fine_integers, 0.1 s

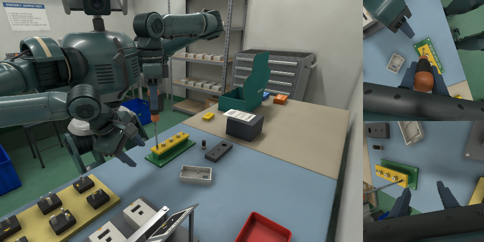R 370 -140 89, 3 49 -87, 36 -82 -45, 56. L 350 -42 206, 0 -1 -100, -78 63 -1, 29. Base. Camera 775 -405 413, -59 68 -43, 76 65 -1
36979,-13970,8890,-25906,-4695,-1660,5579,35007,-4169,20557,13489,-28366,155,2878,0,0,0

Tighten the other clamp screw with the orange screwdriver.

36987,-13962,8867,-25906,-4697,-1657,5579,35027,-4006,20257,6382,-30736,10,0,-14,-6,1
